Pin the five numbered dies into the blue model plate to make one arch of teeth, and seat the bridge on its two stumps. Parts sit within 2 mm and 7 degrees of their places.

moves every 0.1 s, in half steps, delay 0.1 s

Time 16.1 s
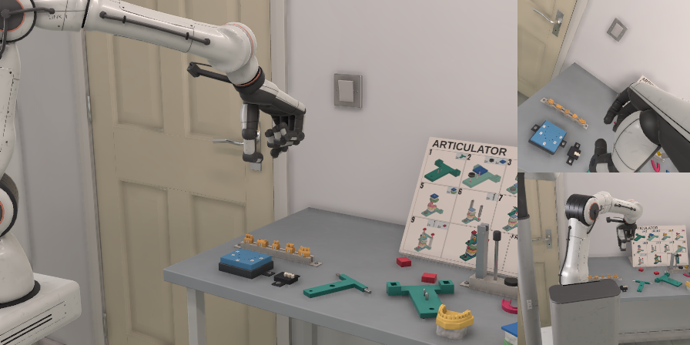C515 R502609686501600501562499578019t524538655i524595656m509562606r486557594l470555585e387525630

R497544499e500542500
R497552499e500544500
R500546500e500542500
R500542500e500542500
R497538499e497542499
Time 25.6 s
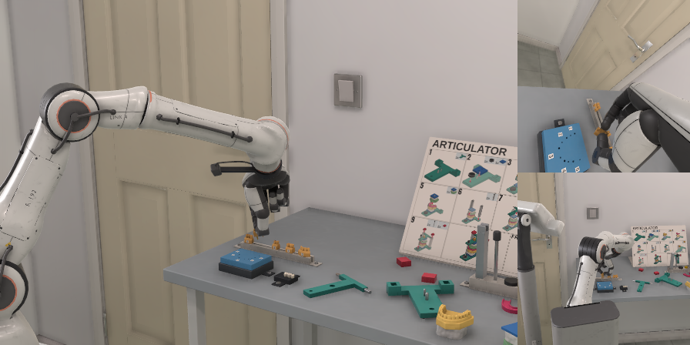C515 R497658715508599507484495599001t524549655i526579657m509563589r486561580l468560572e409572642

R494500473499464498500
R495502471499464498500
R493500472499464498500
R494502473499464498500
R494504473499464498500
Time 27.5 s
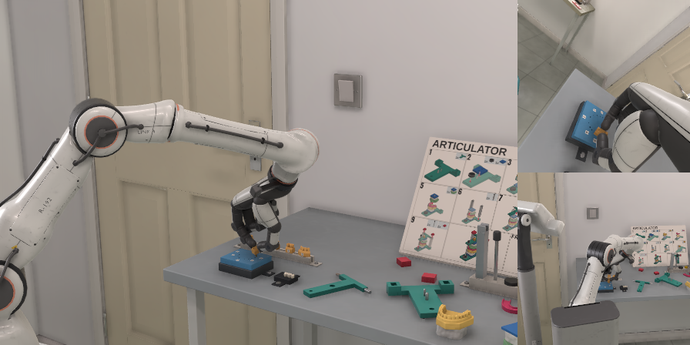C515 R496663703508599512431497572001t524549655i526579657m509563589r486561580l468560572e421580643

hold
R499498498502498503500
R502498499507492512500
R502502499508492514500
R498506501
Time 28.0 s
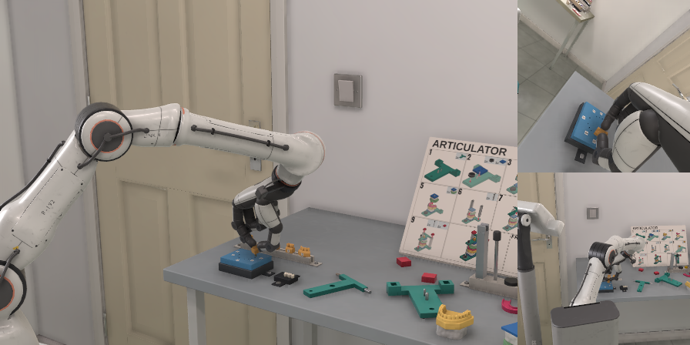C515 R496663703502599515429491570001t524549655i526579657m509563589r486561580l468560572e424582643

R495504503501498502500
R492502502
hold
R500500496
hold
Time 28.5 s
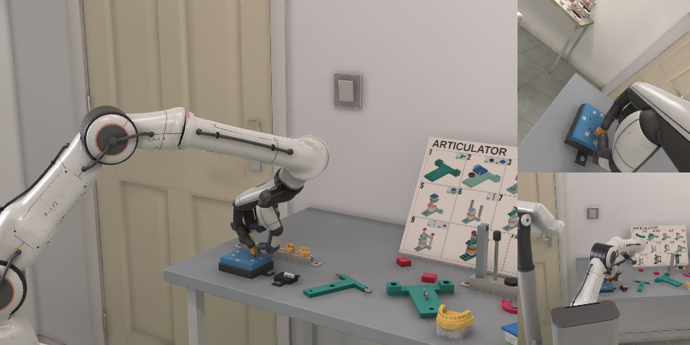C515 R495664704500599516428489569001t524549654i526579657m509563589r486561580l468560572e426584644

R495500498
R493498499
R498498497
R500498496
R496498497
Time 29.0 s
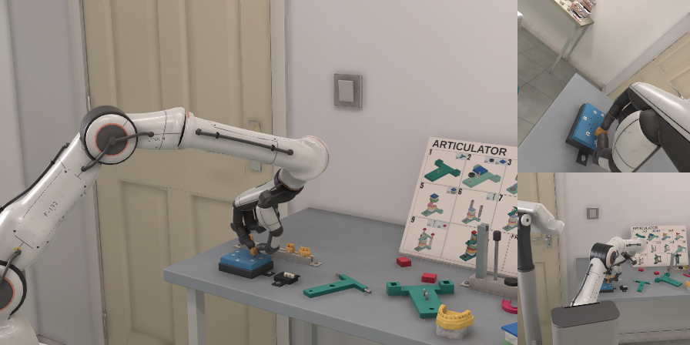C515 R495664703500599516428489569001t524549654i526579657m509563589r486561580l468560572e426584644

R496502500497500504500
R500506504491500509500
R503506505490500510500
hold
hold
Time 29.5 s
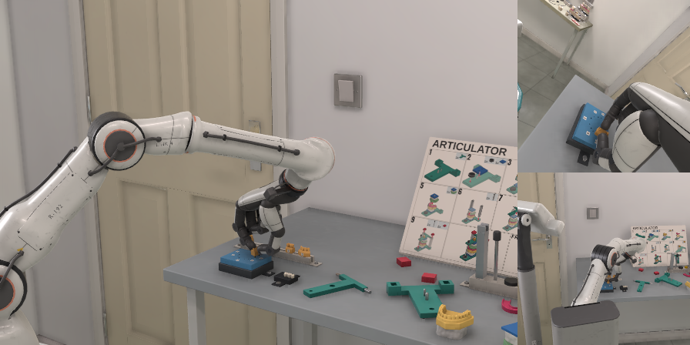C515 R495665704495599510429489569001t524549654i526579657m509563589r486561580l468560572e429587645

R497500499
hold
R498502501494500506500
R502506503484500516500
R504510507483500519500
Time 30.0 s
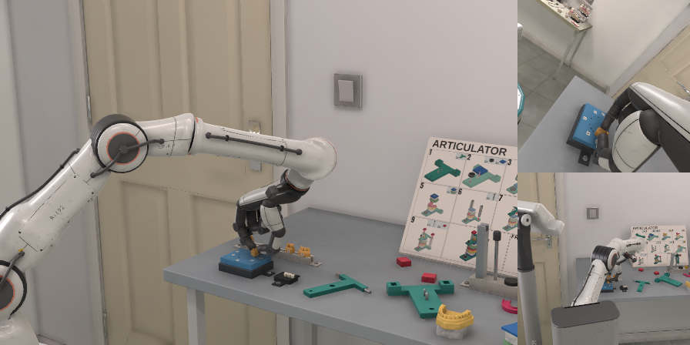C515 R495665704492599507429489570001t524549654i526579657m509563589r486561580l468560572e430589646

R500514504
R497512499
R497512499
R497512499
hold
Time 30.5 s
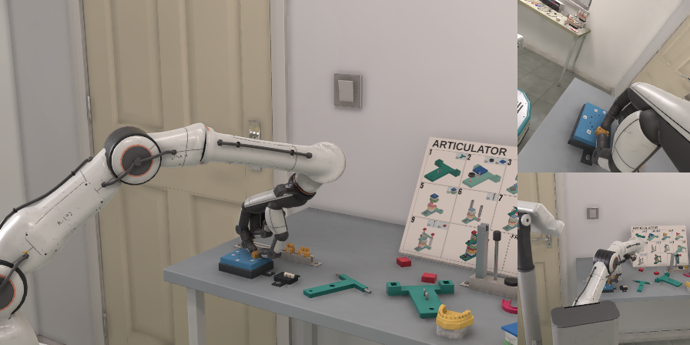C515 R495668704485599501430488571001t525549654i526579656m509563589r486561580l468560572e436596649

hold
R497502499t500503499i500498500
R497498499t500501500i500500501
R497496499t500499500i500501500
Rt500498500i500502500
Rt500497500i499503500
Rt500497500i499503500
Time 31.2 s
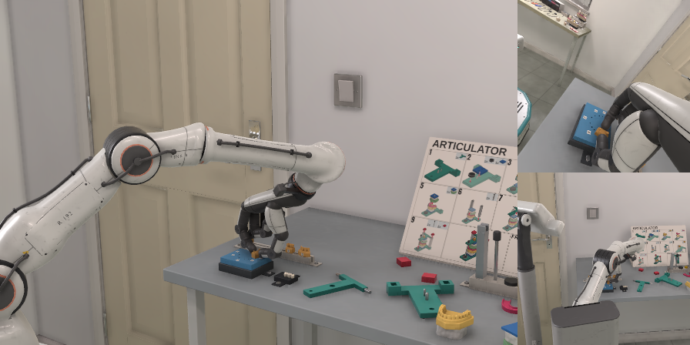C515 R495668704485599501430489570004t524547654i526581656m509563589r486561580l468560572e435595649

R499488498t500497500i499505500m500499503r500499502l500499502
R500476500t500499500i499505500m500499508r500498506l500500504
R501464502499506498500t500501500m500499508l501498505
R500460504499512498500m500500509r500496506l502497508
R502466508499524498500m500500503r500497505
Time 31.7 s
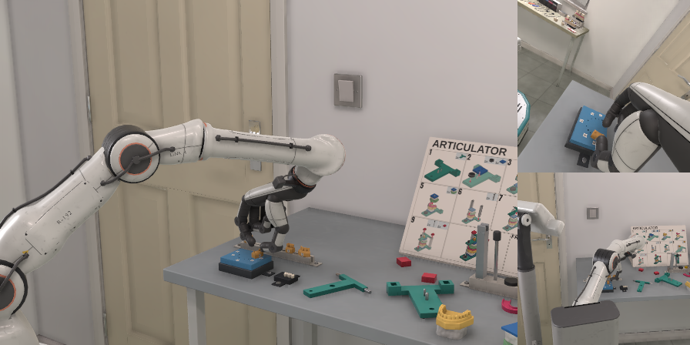C515 R496663705486599501432489573008t524545654i525587657m509562597r486559586l469558577e435595649

R504480511499534498500m499500503r500498504l501498504
R506490515498538497500m499500503r500500503l500500502
R507494517498538497500l500500502
R507496517500536496500m500500503r500501502
R507496517499538494500m500500503r500501502
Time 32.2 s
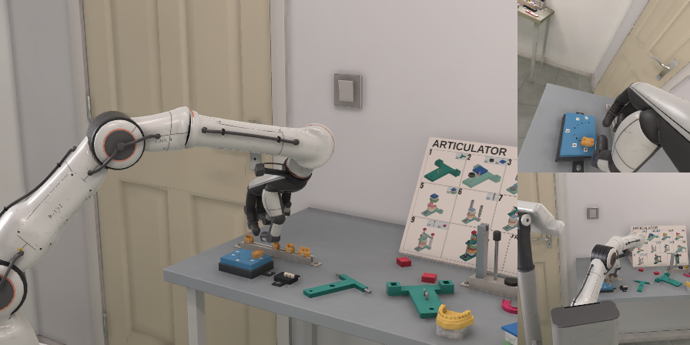C515 R498659709487599503457492590008t524546654i525588657m509562603r486556592l469556584e429587646

R507496517499538494500
R505498518499538494500
R507500517499538494500
R507498517499538494500
R507498517499538494500
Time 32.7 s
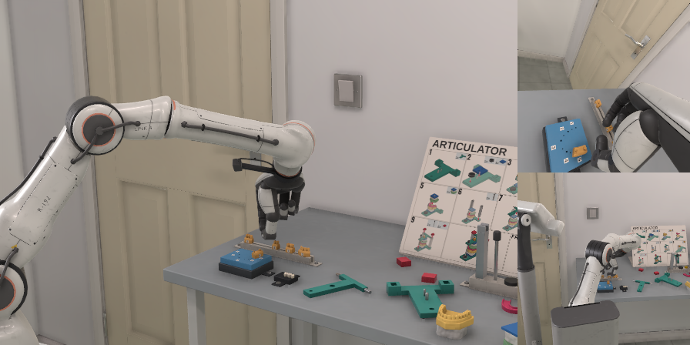C515 R500659713492600504491495599008t524546654i525588657m509561605r486557593l469556584e420579644

R505498518499538494500
R505498518499538494500
R507498517499536494500
R508500518499536494500
R506504519499538494500
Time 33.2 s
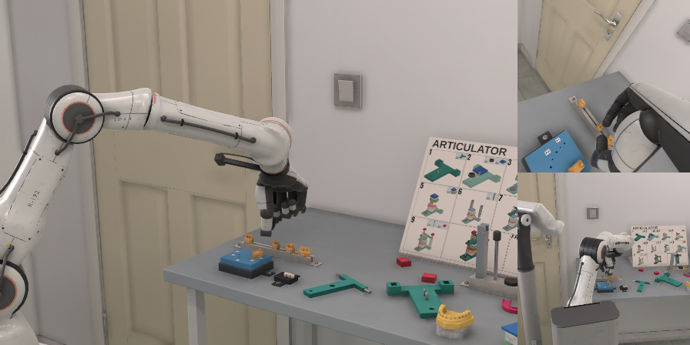C515 R503659718496600505526497597008t524546654i525588657m509561605r486557593l469556584e410573643

R504506516499538494500
R504508516497538495500
R506512515497538495500
R505516513497534495500
R502522512499526494500
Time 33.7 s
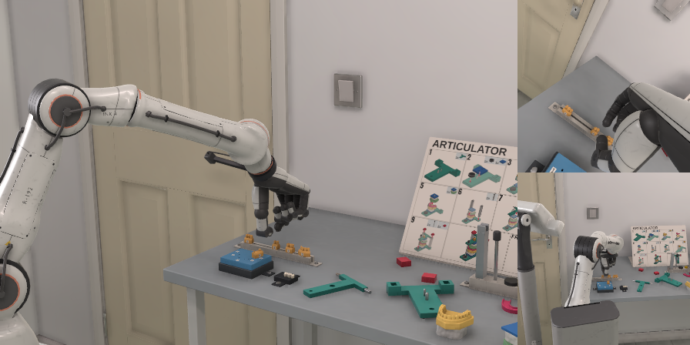C515 R506661723500600503558497582008t524546654i525588657m509561605r486557593l469556584e404570644

R504524511500514496500
R502516508499506498500
hold
hold
hold
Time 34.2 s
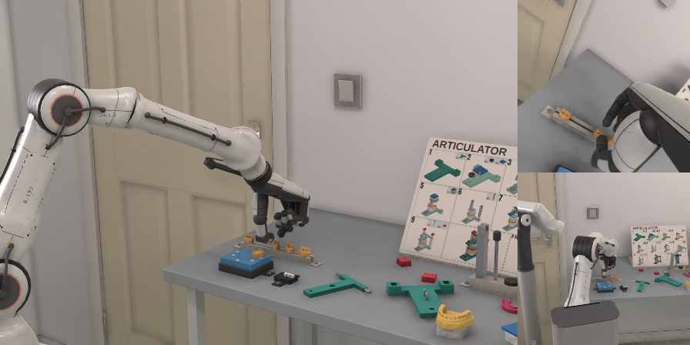C515 R507666725502600503566497575008t524546654i525588657m509561605r486557593l469556584e403570645

R502500503500498500500
R507504508500496500500
R506512506499494498500
R501516502501494497500
R500518500502494499500
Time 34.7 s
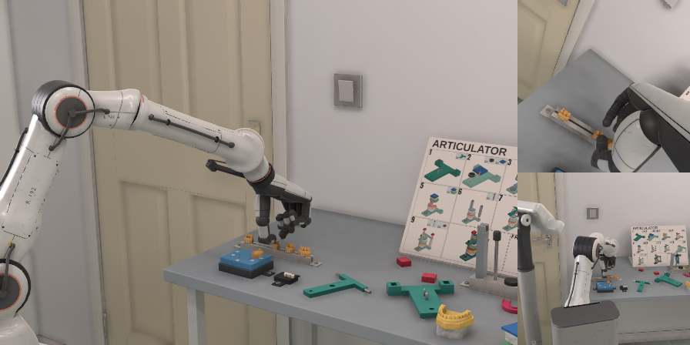C515 R508667726503600502563497578008t524546654i525588657m509561605r486557593l469556584e405571646

R499516498
hold
R497500499
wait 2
Rt500505500i501495500
hold
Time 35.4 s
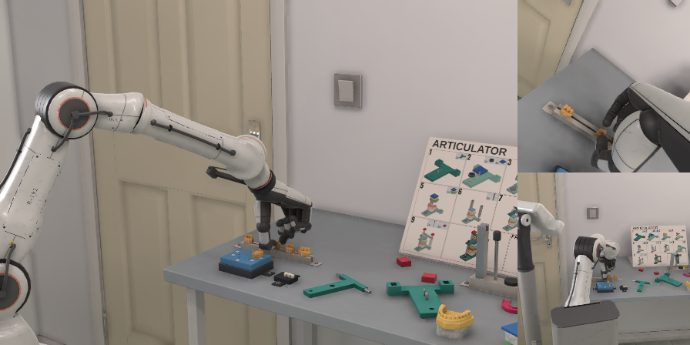C515 R508670727503600503561496579008t524546654i525588657m509561605r486557593l469556584e406572647

Ri501495500
Rt500503500i500495500
Ri500495500
Rt500498500i500494500
Rt500499500i500499499
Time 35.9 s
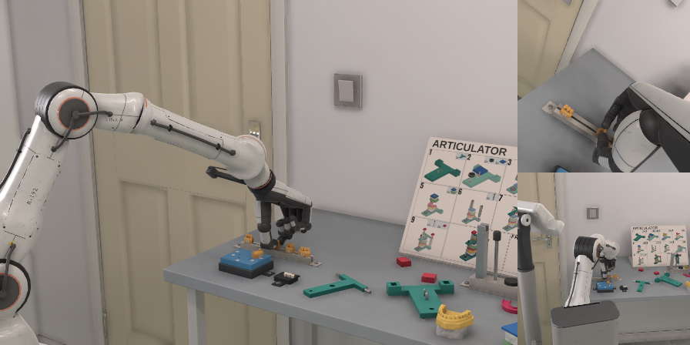C515 R508670727503600503562496579000t524551655i526581657m509561605r486557593l469556584e406572647

Rt500502499i500498498m500500499r500500499l501500499
Rt501506498i501495497m500500496r500501496l501501496
Rt501507498m500500495r500500496
Rm500500495r500500496l501501496
Rm500500495r500500496l501501497
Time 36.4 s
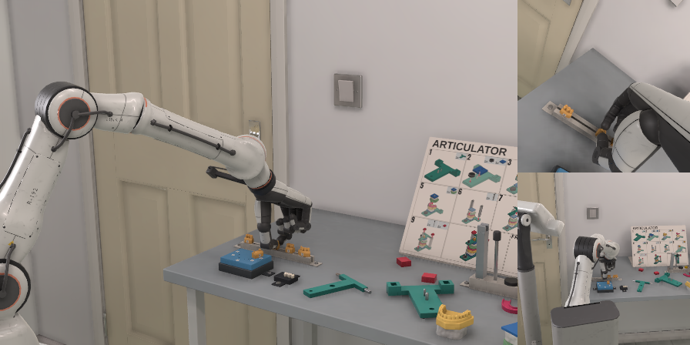C515 R508670727503600503562496579000t524550655i526579657m509561601r486557590l470557581e406572647

Ri501494497m500500496r500501496l500501497
Rm500500496r500501496l500500497
Rm500500496r500501496l500501497
R499496498m500500496r499501496l500501497
R499488498m500501496r499501497l500501497
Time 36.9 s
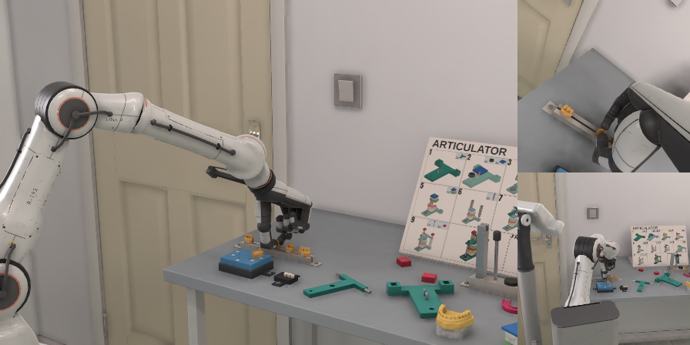C515 R508670727503600503562496579000t524550655i526579657m509562594r486558584l470558576e406572647

R499480498
R497476499m500502498r500502498l500501498
R497472499
R500470500
R500476500
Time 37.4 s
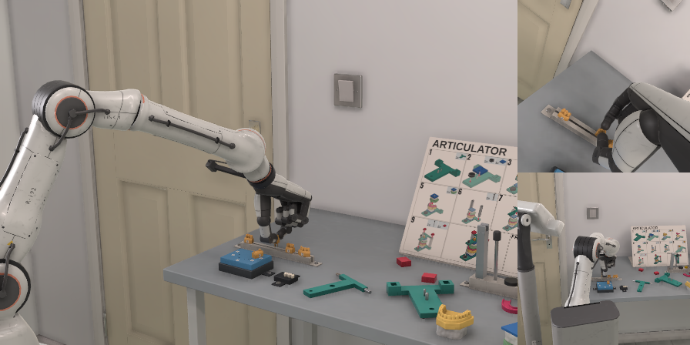C515 R508666726503600503562496579000t524550655i526579657m509564589r486560580l469560572e405571646

R497488499
hold
hold
hold
R494490490499494498500
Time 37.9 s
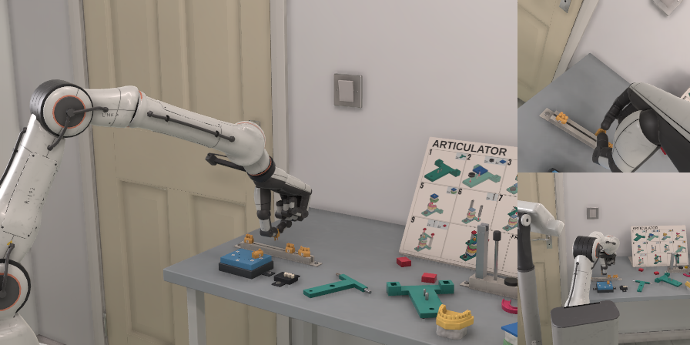C515 R508663727503600503562496579000t524550655i526579657m509564589r486560580l469560572e404571646

R487482480501486497500
R481476474500476496500
R479478470499468494500
R480482468498464492500
R479486466498464492500
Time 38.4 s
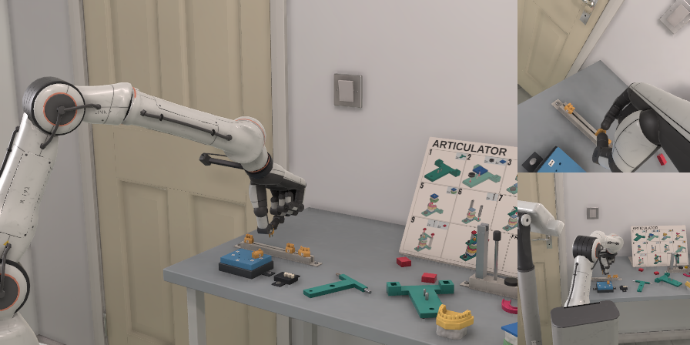C515 R504658721507600503545494589000t524550655i526579657m509564589r486560580l469560572e401569642

R477492467499464494500
R477494467499464494500
R477498467499462494500
R477498467499462494500
R478498464499464494500
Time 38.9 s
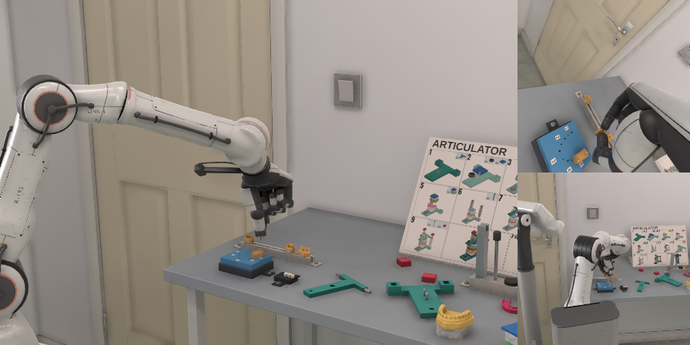C515 R499657712514599505511493599000t524550655i526579657m509564589r486560580l469560572e399568638

R476498465497464495500
R476500465497464495500
R477504467497464495500
R480512468498466497500
R482520471498470497500
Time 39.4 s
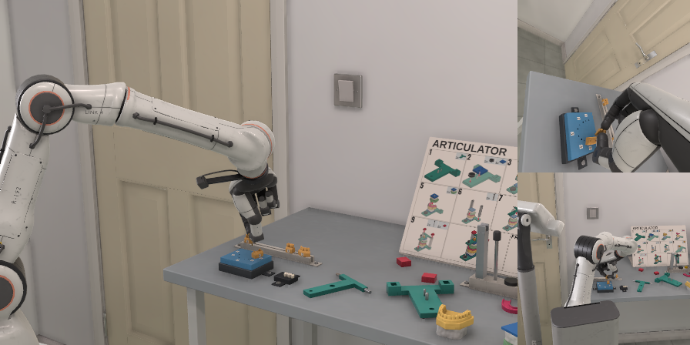C515 R494657703520598510477495597000t524550655i526579657m509564589r486560580l469560572e399567636

R489524481499482498500
R493522492498494501500
R497514499
hold
R499500498
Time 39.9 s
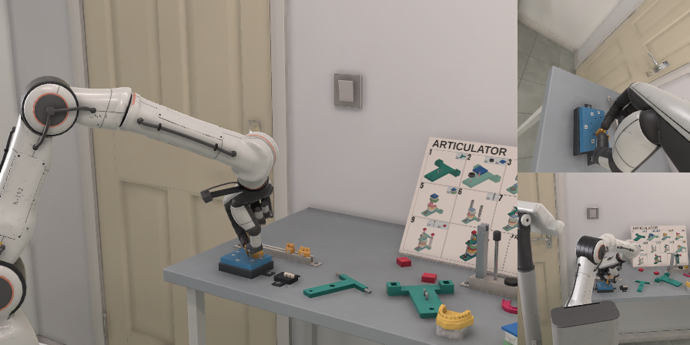C515 R492662700520597511467496594000t524550655i526579657m509564589r486560580l469560572e401568635

hold
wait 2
R500502500502498499500
R501506502
R497504504
R495500503
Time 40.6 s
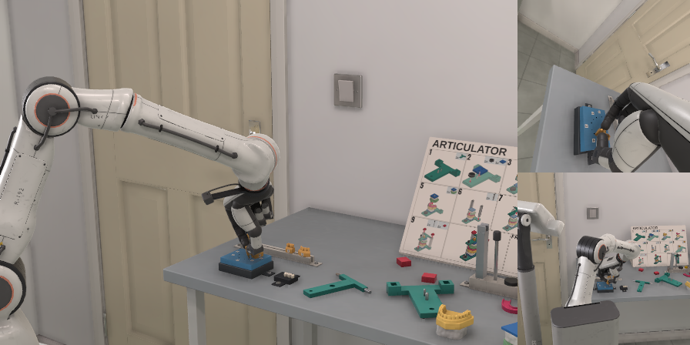C515 R492663700520597512466496594000t524550655i526579657m509564589r486560580l469560572e402568636

R496498497
R499498494
R498500497
R494500501
R496500500
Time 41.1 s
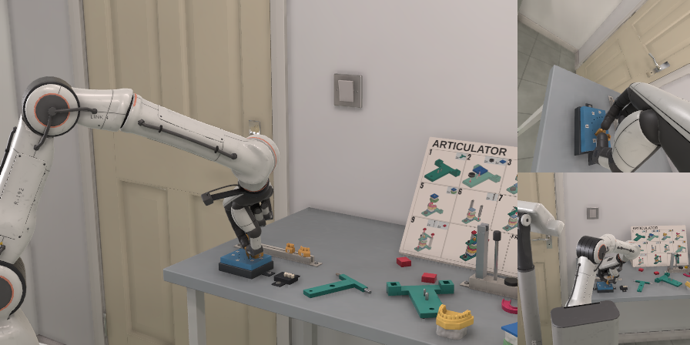C515 R492663700520597512466495594000t524550656i526579657m509564589r486560580l469560572e402568635

R498500497
R498500497
R496500497501500502500
R501504502498500508500
R506506503494500515500
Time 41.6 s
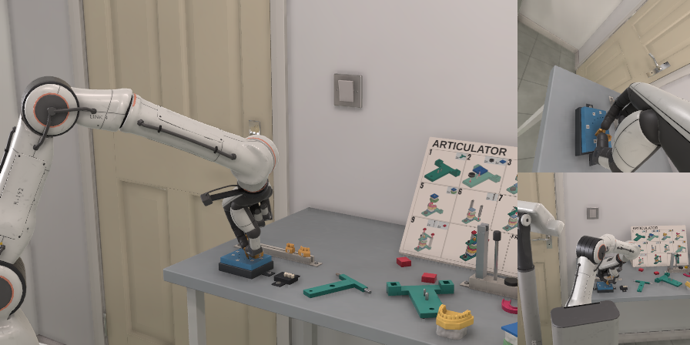C515 R491664700519597512466495594000t524551655i526579657m509564589r486560580l469560572e402568635

hold
hold
hold
R504504503494500515500
R506508503490500526500
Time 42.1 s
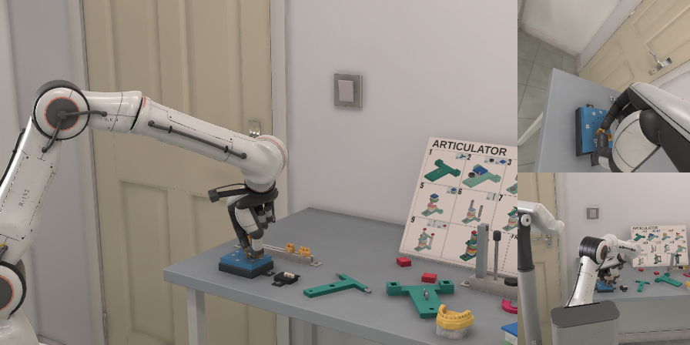C515 R492664701513599510466495594000t524551655i526579657m509564589r486560580l469560572e406570637

R506512503493500520500
R500512500
R497512499
R499514498
R498514497
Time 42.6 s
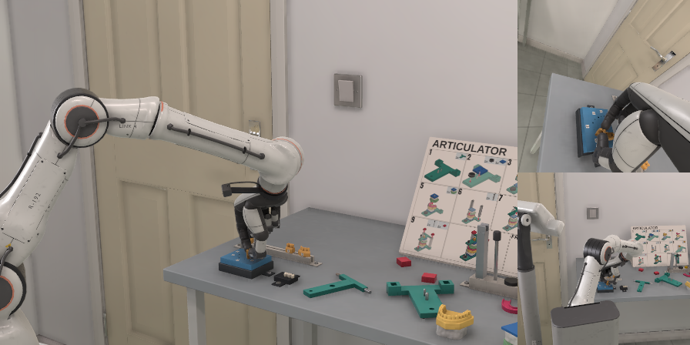C515 R492666701500600505467495594000t524550655i526579656m509564589r486560580l469560572e414574639

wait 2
R499508498
Rt501504498i501495498r500501500
R499502498t500502499i500498499
R499498498t500499500i500501500r500499500
Rr500499500
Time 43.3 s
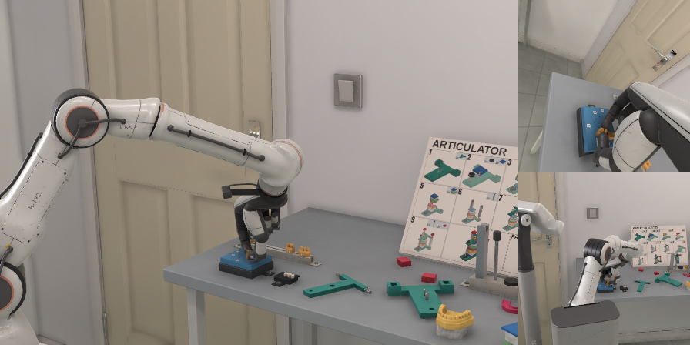C515 R492667701500600505467496594000t523550654i526580657m509564589r486560580l469560572e414575639

Rt500497500i500502500
Rt500497500i499503500
R497496499t500495500i499507500m500499502r500500502l500499502
R497488499t501498500m500499508r500499503
R500478500i500503500m500497510r500498508l501497507
R503466501500502500500m500499510r500499506l501498504
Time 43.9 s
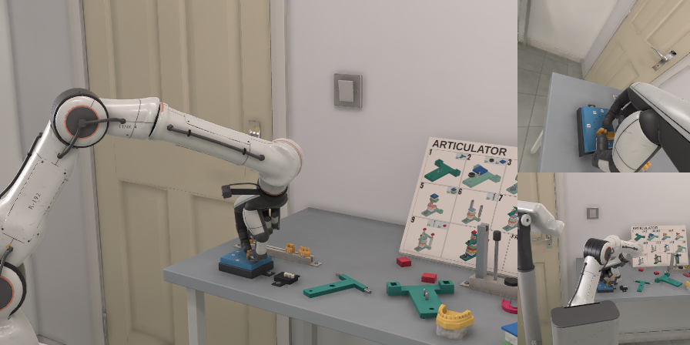C515 R492666701500600505467496594008t523546654i525587657m509563593r486559582l469559574e414574639

R505460502500506500500m500500503r499499504l501498507
R517466506500518500500m500500503r499500503l501499506
R529476511498528501500m500500503r500500503
R536490515498534501500r500500503
R536496515499534498500m500501503r500500503l500500501
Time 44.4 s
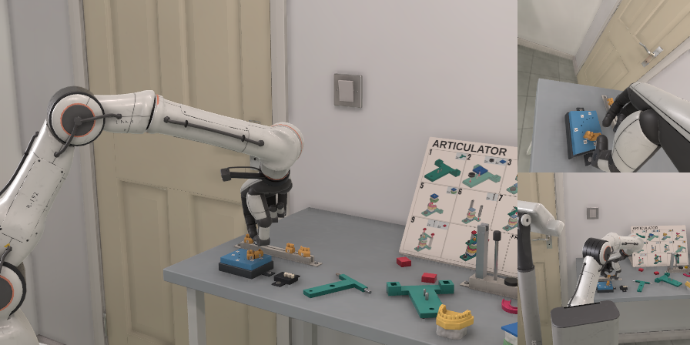C515 R496658702500600504479496598007t524546654i525588657m509561603r486558590l470556583e412574639

R536498515499534498500r500500503
R537498514501536497500
R537500514501536497500
R537498514501536497500
R538498515499536498500
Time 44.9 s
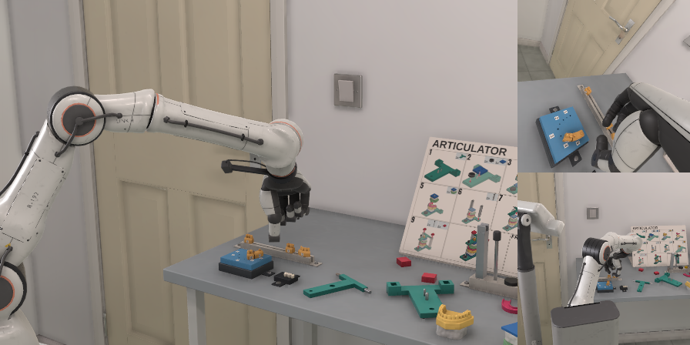C515 R507658706500600503511497599008t524546654i525588657m509562606r486558594l469556584e412574640

R536500515499534498500
R536504515498534497500
R535510513498536497500
R532520512501534497500
R526528510501530497500
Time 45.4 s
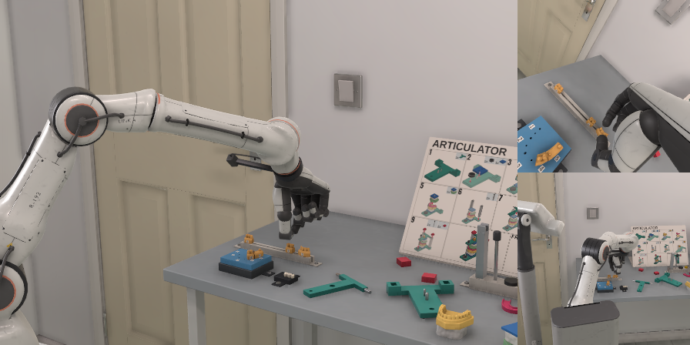C515 R517659710500600501543499590008t524546654i525588657m509562606r486558594l469556584e413574642

R520530507498520497500
R515524506498510497500
R506514503
hold
hold
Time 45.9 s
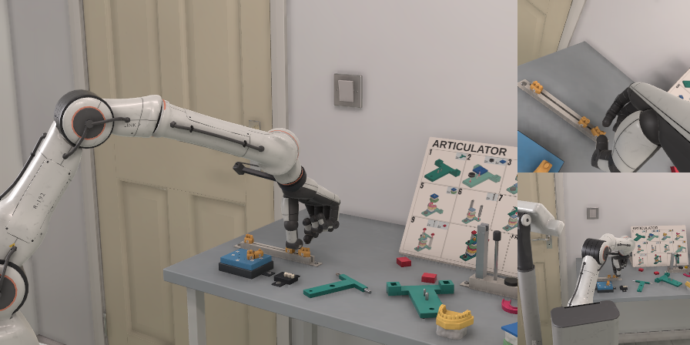C515 R522666713501600501556499583008t524546654i525588657m509562606r486558594l469556584e415576644

hold
hold
R502500503
R507504508
R507512508
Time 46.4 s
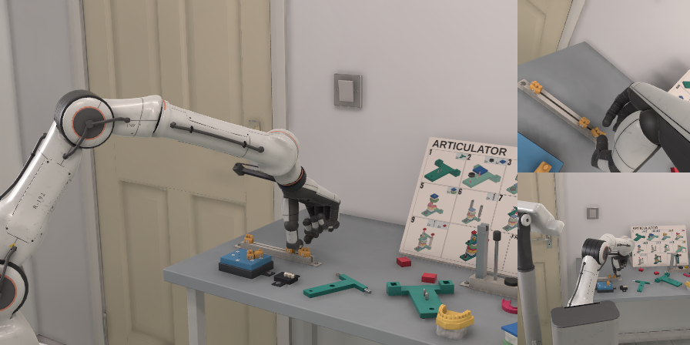C515 R523666713502600501556498583008t524546654i525588657m509562606r486558594l469556584e415576644

R502516503
R500518500
R499516498
R496508497
R496500497
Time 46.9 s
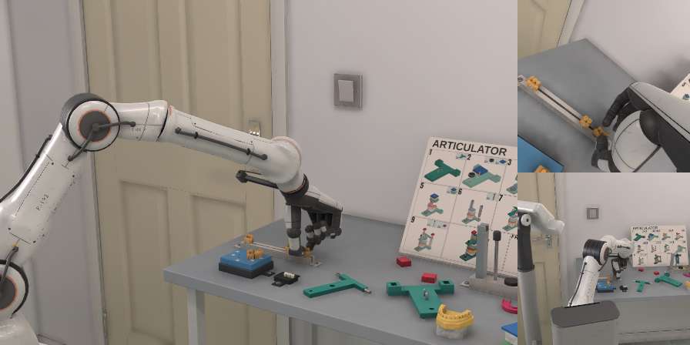C515 R524671714502600501556499583008t524546654i525588657m509562606r486558594l469556584e417578645

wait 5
R498496501
hold
hold
hold
Rt500505500i500495500
hold
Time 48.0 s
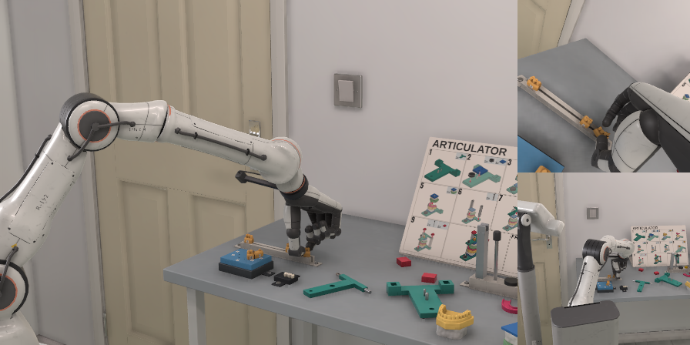C515 R524671714502600501556498583008t524546654i525588657m509562606r486558594l469556584e417578645

Ri500495500
Rt500498500i500495500
Ri501495500
Ri501495500
Ri500494500
